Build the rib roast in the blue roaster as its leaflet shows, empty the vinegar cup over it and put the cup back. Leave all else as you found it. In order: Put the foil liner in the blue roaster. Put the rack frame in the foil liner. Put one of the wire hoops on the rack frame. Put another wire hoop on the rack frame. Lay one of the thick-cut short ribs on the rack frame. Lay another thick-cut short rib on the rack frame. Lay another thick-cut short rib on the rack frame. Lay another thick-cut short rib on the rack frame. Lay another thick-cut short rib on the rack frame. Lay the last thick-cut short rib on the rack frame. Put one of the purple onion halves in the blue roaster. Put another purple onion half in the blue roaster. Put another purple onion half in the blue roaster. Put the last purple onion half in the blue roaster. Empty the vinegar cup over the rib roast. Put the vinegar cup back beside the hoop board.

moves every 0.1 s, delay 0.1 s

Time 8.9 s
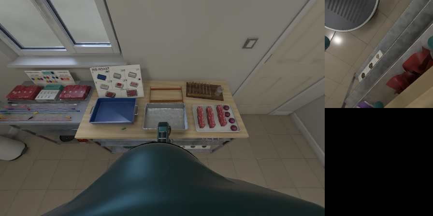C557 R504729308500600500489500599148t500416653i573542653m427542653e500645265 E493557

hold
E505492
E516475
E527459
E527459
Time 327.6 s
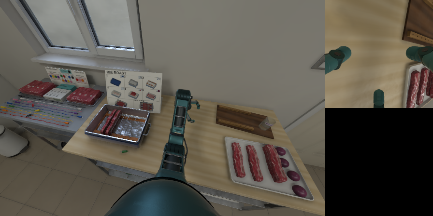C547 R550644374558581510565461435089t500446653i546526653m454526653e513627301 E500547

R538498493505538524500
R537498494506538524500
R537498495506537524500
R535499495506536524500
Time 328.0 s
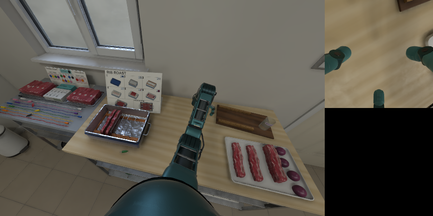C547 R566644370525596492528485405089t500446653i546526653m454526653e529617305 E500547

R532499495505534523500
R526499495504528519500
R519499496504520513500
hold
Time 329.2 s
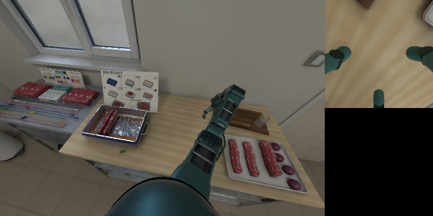C547 R579644368488599496481494402089t500446653i546526653m454526653e544607304 E500547

R502498496500501500500 B469502441
B465502434
B462503428
B460503425
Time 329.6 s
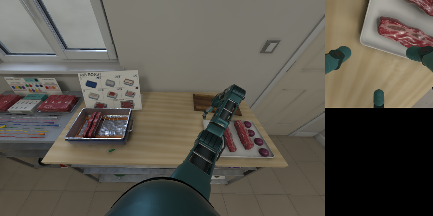C547 R579644368488599496480494402089t500446653i546526653m454526653e543607306 E500547

R501499499 B460503425
B462503429
B465502434
R498501501 B468502442
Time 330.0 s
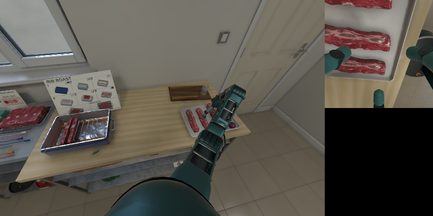C547 R579644368488599496480494402089t500446653i546526653m454526653e543607307 E500547

B473501450
B480501461
R499500502 B487501474
B494501488
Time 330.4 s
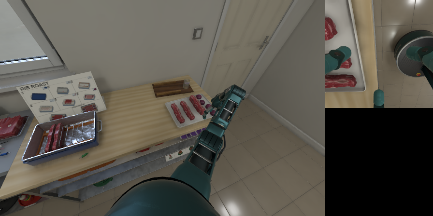C547 R579644368488599496480494402089t500446653i546526653m454526653e544607305 E500547

R497501503
hold
hold
hold
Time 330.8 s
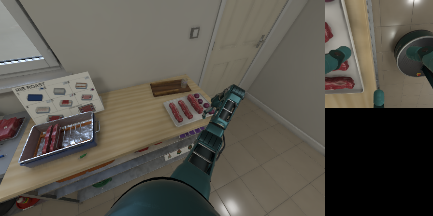C547 R579644368488599496480494402089t500446653i546526653m454526653e545607303 E500547

hold
hold
hold
B500500500
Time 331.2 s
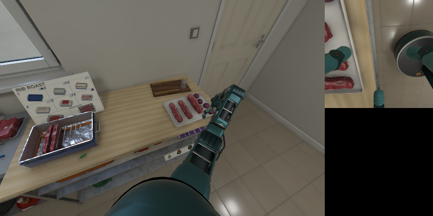C547 R579644368488599496480494402089t500446653i546526653m454526653e545607303 E500547

B506500501
B519500501
B534500500
B547500498
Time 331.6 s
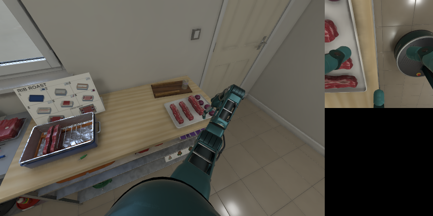C547 R579643369488599497480494402089t500446653i546526653m454526653e545608304 E500547

B555500499
B558500500
B556500501
B550500502
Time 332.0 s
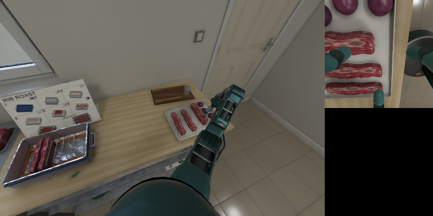C547 R579644368488599496480494402089t500446653i546526653m454526653e545607300 E500547

B539499501
B525499500
B511499502
B507499510
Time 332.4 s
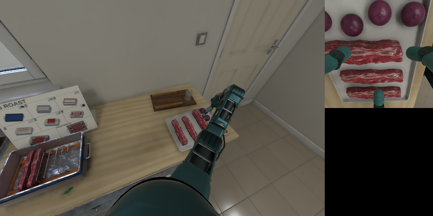C547 R579644368488599495480493402089t500446653i546526653m454526653e545607301 E500547

B509500518
B510500518
hold
hold
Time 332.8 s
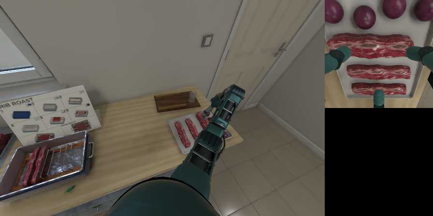C547 R579644368488599496480494402089t500446653i546526653m454526653e546607303 E500547

hold
hold
hold
hold
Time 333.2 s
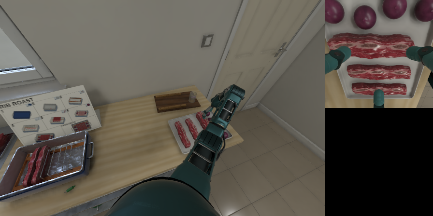C547 R579643369488599496480494402089t500446653i546526653m454526653e545607304 E500547

hold
hold
hold
R501502508
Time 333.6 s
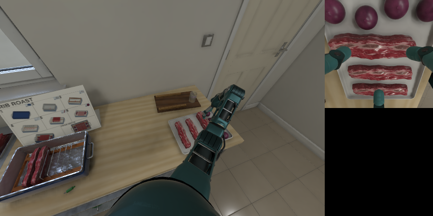C547 R579644368488599496480494402089t500446653i546526653m454526653e545607303 E500547

R502506516
R502505513
hold
hold
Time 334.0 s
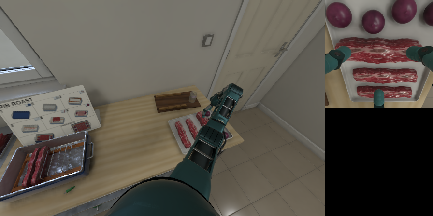C547 R579646372488599496480493402089t500446653i546526653m454526653e546603305 E500547

hold
hold
hold
R500512501500499500500
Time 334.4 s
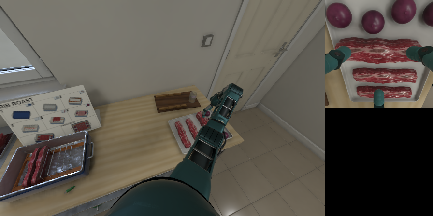C547 R579645373488599496480494402089t500446653i546526653m454526653e546603306 E500547

R499523500500497500500
R499526499
R500522500500498499500
R500519500
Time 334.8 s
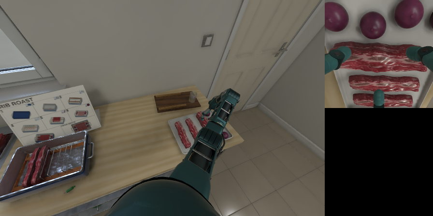C547 R579654373488599495483493402089t500446653i546526653m454526653e545605305 E500547

R499517500
R500516500
R500515500
R500509500
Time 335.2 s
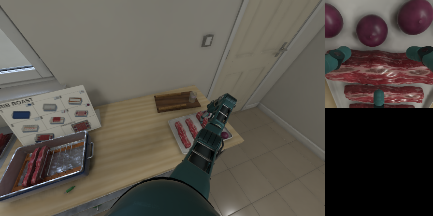C547 R579662373489599495484493402089t500446653i546526653m454526653e544606304 E500547

hold
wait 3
Rt500503500i498499500m502499500
Rt500508500i493496500m507496500
Rt500512500i490494500m510494500
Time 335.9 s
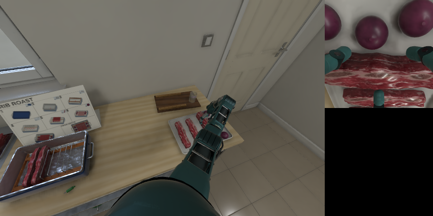C547 R579663373489599495484493402089t500447653i546526653m454526653e544607304 E500547

Rt500512500i490494500m502499500
Rt500502499i497498499m503498499
Rt500512497i484491495m519489495
Rt500523492i471483487m534480487
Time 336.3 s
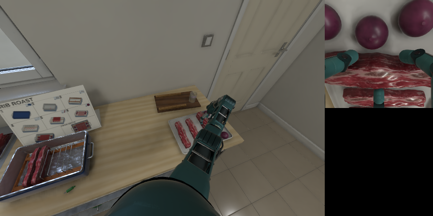C547 R579663373489599495484494402072t500457653i536521653m458524653e544607304 E500547

Rt500530489i464479482m541476481
Ri469482484
Rt500516494i477487489m539478484
Rt500508497i485491493m534480488
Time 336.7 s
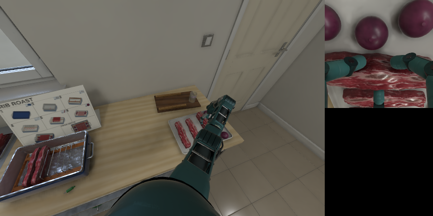C547 R579663372489599495484493402052t500472648i523513649m458524652e544607304 E500547

Rt500504499i489494496m530483491
Rt500502500i493496497m526485493
Rt500501500i495497498m524486494
Rt500499500i497498499m522487495
Rt500499500i498499499m521488495
Rt500499500
hold
Ri496498499m522487495
Rt500501500i495497498m523487494
Rm524486494
R500494500
R500484500
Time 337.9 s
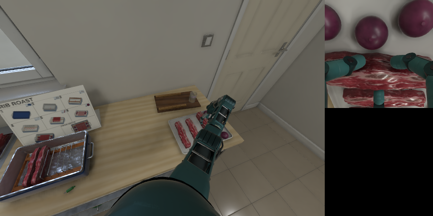C547 R579663373489599495484494402055t500469649i524514649m457525653e544607304 E500547

R500472500m523487494
R500464500i496498499
R499463500m522487495
R499468500500500501500t500500499i497498499
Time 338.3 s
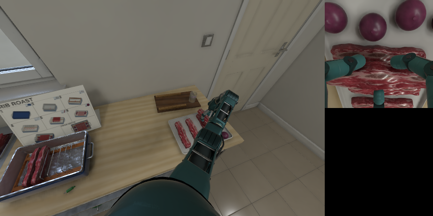C547 R579653372489599495484494402055t500469650i524514649m458525653e545606305 E500547

R498471500499497498500m521488495
R495470501498491493500
R489476502495483486500t500502500i495497498m524486494
R483487503493474478500t500504499i492495496m527484492
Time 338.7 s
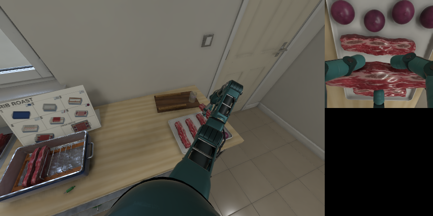C547 R578640373494600494489493401055t500469649i524514649m458525653e544602307 E500547

R479496504491468473500t500505499i490494496m528484492
R478500504490467472500i491495496
R478499504490467472500t500503499i492496497m526485493
R478499504490467473500t500502499i493496497m525485493
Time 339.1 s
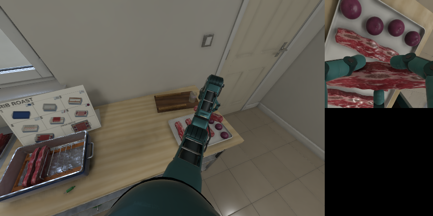C547 R572637374534593489527479406054t500470649i524514649m458524653e532608310 E500547

R478500504489466473500i494497498m524486494
R477500504489466473500t500501500i495497498
R476500505488466474500
R476500505487466474500t500502500
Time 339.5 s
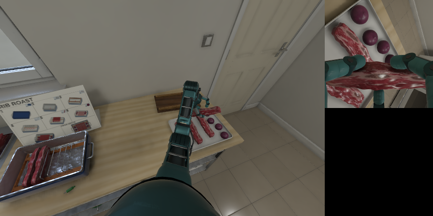C547 R563636376571570504554449433055t500469649i524514649m458525653e517620307 E500547

R475500505486467474500
R475500505486467474500
R474500505485466474500t500501499i496497498m523487494
R473500505485467475500m522487495
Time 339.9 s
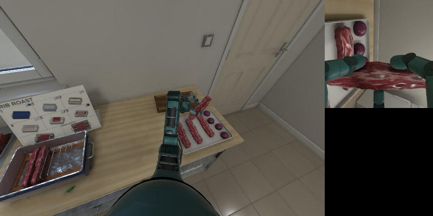C547 R554636379584546529554422469055t500469650i524514649m458524653e507630299 E500547

R472499505484468475500t500500499i497498499
R472499504483468474500t500501500i496497498m523487494
R472499504483468474500t500503499i493496497m525485493
R471499503482468474500t500505499i491495496m527484492
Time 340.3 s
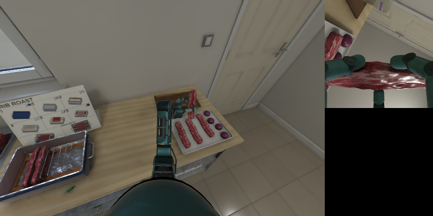C547 R541635382573524564519403514055t500469649i524514649m458525653e502637290 E500547

R470498503482469474500
R471498502481470474500t500504499i492495496
R470498501480470473500t500503499i493496497m526485493
R471497500480471473500t500502499i494496497m525486493
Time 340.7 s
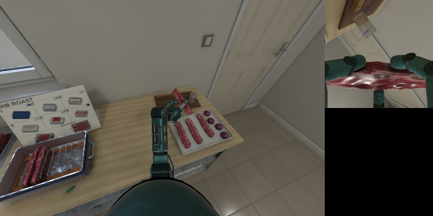C547 R528634384545522587470413538055t500470649i524514649m458524652e499640284 E500547

R471497500480472473500i494497498m524486494
R471497499479473472500i495497498
R471497498479473471500
R471496497479474471500i494496497m525486493
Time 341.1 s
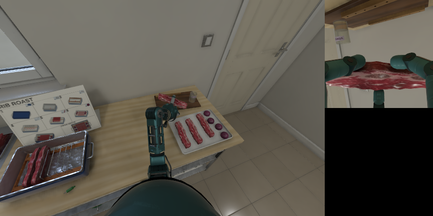C547 R514634384518537591423447537055t500469649i524514649m458524653e496640284 E500547

R471496497478475470500i493496497
R472497496478476470500
R473497496478477469500
R474497495477478468500
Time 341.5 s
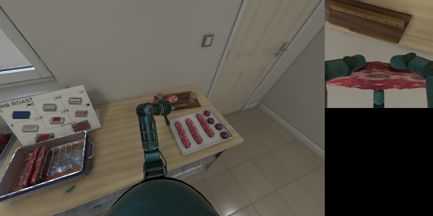C547 R502633383507561579401496512055t500469649i524514649m458524652e491638288 E500547

R475497495478480467500
R475498494478481467500
R475498493478482466500
R476498493478483465500
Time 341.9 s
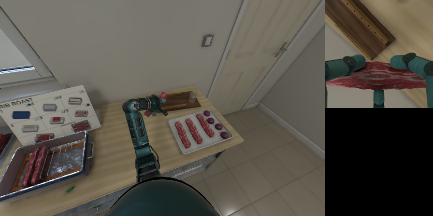C547 R491633380520578559412541476055t500469649i524514649m458524652e483633291 E500547

R476498494479484465500
R475499494479486464500
R475499493480488463500
R476500493481489462500
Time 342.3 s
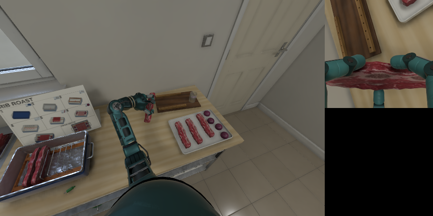C547 R482632377551576541452564441055t500469649i524514649m458524652e473630292 E500547

R477500493482489463500t500503499
R478501493482490463500
R480501494484491466500m526485493
R484501495487493472500
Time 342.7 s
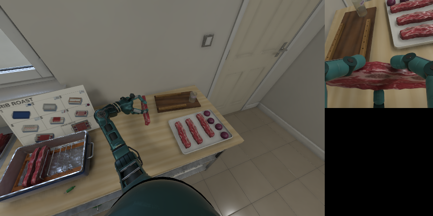C547 R473632374581548533499558419055t500469649i524514649m458525652e465628289 E500547

R490500497492496483500
R496500498497498493500
hold
hold
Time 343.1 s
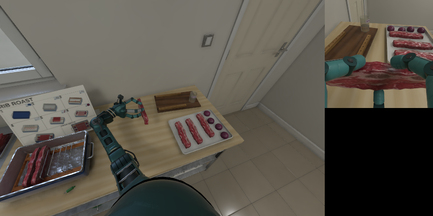C547 R468631372590527534520544413055t500469649i524514649m458524652e463628287 E500547

R500499500
B499500503
R500499500500500500500 B496500512
B492500526
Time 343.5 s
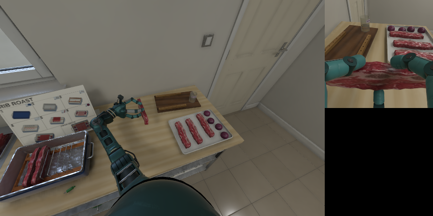C547 R468632372590527535520545413055t500469649i524514649m458524652e463628287 E500547

R499499498 B487500539
R498498498 B483499550
R498498498 B480499559
B478499566
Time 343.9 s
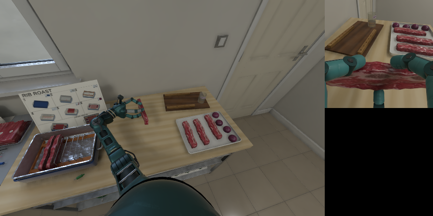C547 R468632372590527535520544413055t500469649i524514649m458524652e463628287 E500547

B476499571
R500499499 B475498575
B475498576
B476498572
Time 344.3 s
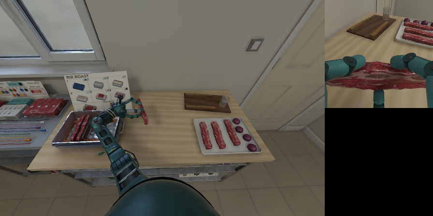C547 R468632372590527535520544413055t500469649i524514649m458524652e461628284 E500547

B478499566
B480499559
R502500501 B483499551
B487499541
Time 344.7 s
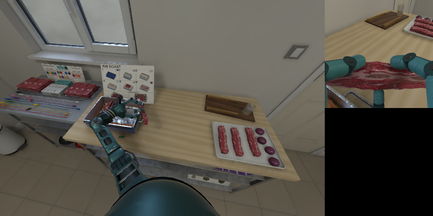C547 R467631372590527535520545413055t500469649i524514649m458524652e463628288 E500547

B492500527
R501500501 B496500513
R503501502499500500500
hold
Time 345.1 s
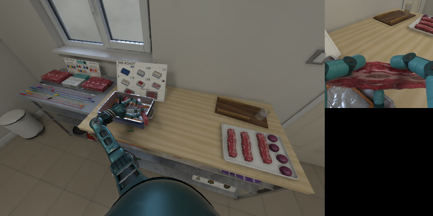C547 R468631373590527535520545413055t500469649i524514649m458524652e463628288 E500547

hold
hold
hold
B506500499
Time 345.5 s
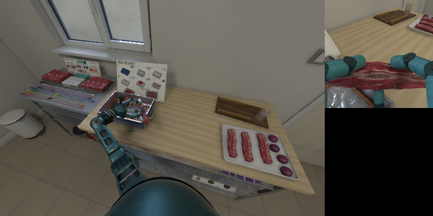C547 R468632372590528534520544412055t500469649i524514649m458524652e463628287 E500547

B519500498
B535500498
B547500499
B553500499
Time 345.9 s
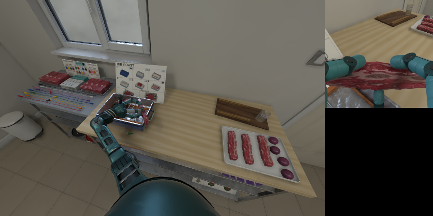C547 R468631373590527535520544413055t500469649i524514649m458524652e463628289 E500547

B553500498
B546500497
B534500498
B517500499
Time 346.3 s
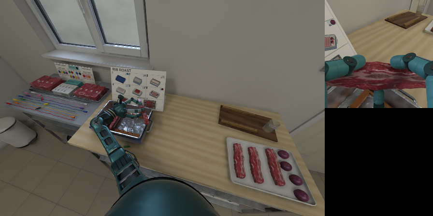C547 R468632372590528534520544412055t500469649i524514649m458524652e463628288 E500547

B506500495
B505500485
B507500478
B505500483
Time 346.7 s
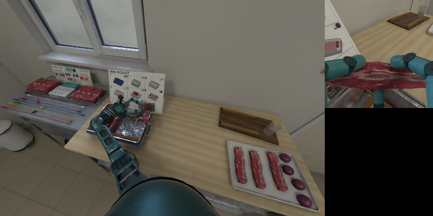C547 R468631373590527534520544413055t500469649i524514649m458524652e463628288 E500547

hold
hold
R499497496
hold
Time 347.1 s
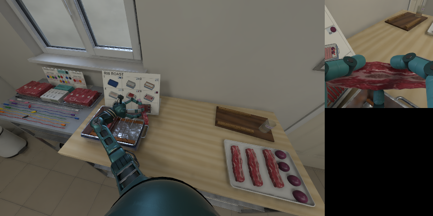C547 R468632372590528534520544412055t500469649i524514649m458524652e463628286 E500547

hold
hold
hold
hold
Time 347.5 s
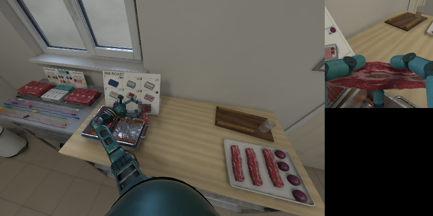C547 R468632372590528534520544412055t500469649i524514649m458524652e463628287 E500547

R494497499500501500500
R489497500500502500500
R490498501500502500500
hold
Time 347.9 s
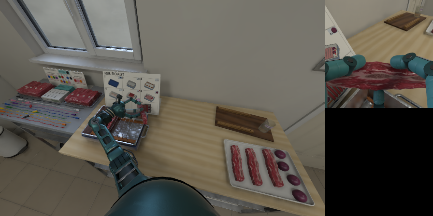C547 R466631373590527533519544412055t500469649i524514649m458524652e461626289 E500547

hold
hold
hold
hold
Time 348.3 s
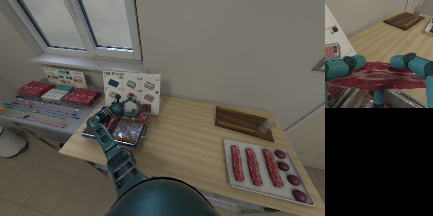C547 R465631373591527532518544412055t500469649i524514649m458524652e460624289 E500547

hold
R501500500
hold
hold
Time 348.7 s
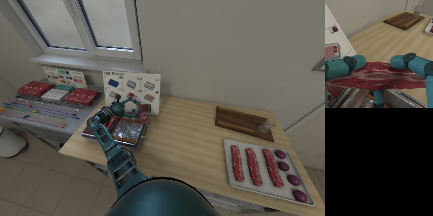C547 R465631373591527532518544412055t500469649i524514649m458524652e460625289 E500547

hold
R499509500
R500518499
R500521499
